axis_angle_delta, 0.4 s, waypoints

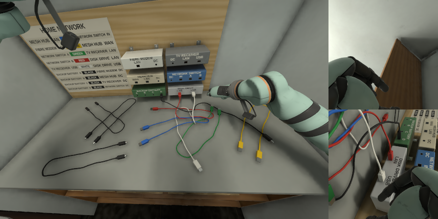R 676 -61 99, 73 -8 -68, 11 99 0, 15, tips 13 20 104, 13 59 105, 5 36 62. L 505 180 500, 97 -13 21, 21 88 -42, 16, tips 13 -19 104, 13 -59 105, 5 -36 62. Base. Head 17 27. Camera 245 27 416, 67 25 -70, 27 -96 -9

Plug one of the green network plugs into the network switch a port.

right position: 0.2 0.0 -8.9; rotation: -0.03 -0.07 1.00 1.3; gripper: 1.5; thumb: 0.0 0.0 0.0; index: 0.0 0.0 0.0; middle: 0.0 0.0 0.0
left position: 0.0 0.0 0.0; gripper: 1.7; thumb: 0.0 0.0 0.0; index: 0.0 0.0 0.0; middle: 0.0 0.0 0.0
base: 0.0 0.0 0.0
